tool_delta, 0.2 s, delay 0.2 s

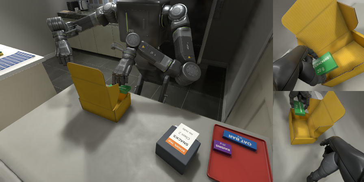R -360 357 685, 0 100 0, 40 0 -92, 71, tips 15 -12 123, 15 106 124, 7 44 74, -10 40 66, -22 39 60. L -95 407 558, -6 99 -14, 44 15 89, 31, tips 15 -16 124, 15 -79 125, 6 -45 63, -10 -42 56, -22 -42 51. Base. Camera 537, -2 62 79, 100 3 0

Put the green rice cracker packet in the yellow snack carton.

R499500501500500500499t500501500i500500500m500500500r500500500l500500500 L535464522495500500485t500488499i501511499m500500500r500501501l500500500 B500500500
